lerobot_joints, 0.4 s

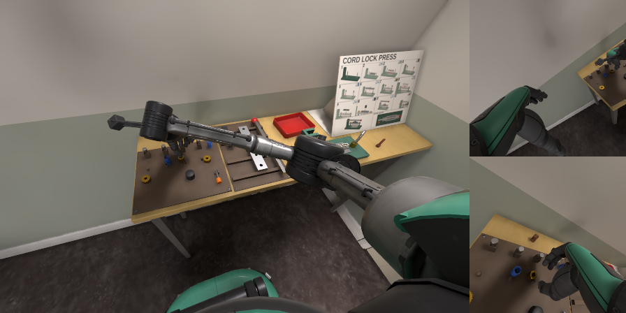R joints 66 14 -68 94 20 -100 83, 542 6 67, 0 0 -100, 93 -36 0, 30, tips 14 24 125, 24 69 126, 7 69 125, -10 41 66, -22 39 59. L joints 94 101 -41 129 101 -91 32, 351 350 370, 0 0 -100, -100 0 0, 96, tips 15 12 123, 21 -106 124, 4 -106 125, -13 -107 122, -28 -104 102. Torso joints 222. Base. Head -18 42. Camera 144 -25 481, 60 -23 -77, -31 -95 5
{"right_j1.pos": 66.0, "right_j2.pos": 14.2, "right_j3.pos": -68.4, "right_j4.pos": 93.8, "right_j5.pos": 20.5, "right_j6.pos": -100.4, "right_j7.pos": 82.8, "right_grip.pos": 31, "right_thumb_x.pos": 14.5, "right_thumb_y.pos": 24.4, "right_thumb_z.pos": 124.5, "right_index_x.pos": 24.0, "right_index_y.pos": 69.5, "right_index_z.pos": 125.6, "right_middle_x.pos": 6.8, "right_middle_y.pos": 69.0, "right_middle_z.pos": 125.3, "right_ring_x.pos": -9.6, "right_ring_y.pos": 40.6, "right_ring_z.pos": 65.9, "right_little_x.pos": -21.7, "right_little_y.pos": 38.8, "right_little_z.pos": 59.5, "left_j1.pos": 93.9, "left_j2.pos": 100.7, "left_j3.pos": -41.0, "left_j4.pos": 129.0, "left_j5.pos": 100.5, "left_j6.pos": -91.4, "left_j7.pos": 31.7, "left_grip.pos": 100, "left_thumb_x.pos": 15.1, "left_thumb_y.pos": 12.0, "left_thumb_z.pos": 123.1, "left_index_x.pos": 21.1, "left_index_y.pos": -105.7, "left_index_z.pos": 124.2, "left_middle_x.pos": 4.0, "left_middle_y.pos": -106.2, "left_middle_z.pos": 125.3, "left_ring_x.pos": -12.5, "left_ring_y.pos": -106.9, "left_ring_z.pos": 121.5, "left_little_x.pos": -28.1, "left_little_y.pos": -104.4, "left_little_z.pos": 102.2, "t1.pos": 221.6, "forward.pos": 0.0, "left.pos": 0.0, "turn_left.pos": 0.0, "pan.pos": -18.0, "tilt.pos": 42.1}

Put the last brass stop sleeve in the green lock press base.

{"right_j1.pos": 65.5, "right_j2.pos": 12.1, "right_j3.pos": -70.9, "right_j4.pos": 89.9, "right_j5.pos": 19.3, "right_j6.pos": -97.9, "right_j7.pos": 85.0, "right_grip.pos": 31, "right_thumb_x.pos": 14.6, "right_thumb_y.pos": 23.8, "right_thumb_z.pos": 124.5, "right_index_x.pos": 24.0, "right_index_y.pos": 69.1, "right_index_z.pos": 125.6, "right_middle_x.pos": 6.7, "right_middle_y.pos": 69.1, "right_middle_z.pos": 125.2, "right_ring_x.pos": -9.6, "right_ring_y.pos": 40.6, "right_ring_z.pos": 65.1, "right_little_x.pos": -21.5, "right_little_y.pos": 38.8, "right_little_z.pos": 59.6, "left_j1.pos": 93.9, "left_j2.pos": 100.8, "left_j3.pos": -41.0, "left_j4.pos": 129.0, "left_j5.pos": 100.6, "left_j6.pos": -91.4, "left_j7.pos": 31.6, "left_grip.pos": 100, "left_thumb_x.pos": 15.1, "left_thumb_y.pos": 12.0, "left_thumb_z.pos": 123.1, "left_index_x.pos": 21.1, "left_index_y.pos": -105.7, "left_index_z.pos": 124.2, "left_middle_x.pos": 4.0, "left_middle_y.pos": -106.2, "left_middle_z.pos": 125.3, "left_ring_x.pos": -12.5, "left_ring_y.pos": -106.9, "left_ring_z.pos": 121.5, "left_little_x.pos": -28.1, "left_little_y.pos": -104.4, "left_little_z.pos": 102.2, "t1.pos": 221.5, "forward.pos": 0.2, "left.pos": 0.0, "turn_left.pos": 0.0, "pan.pos": -18.0, "tilt.pos": 42.0}
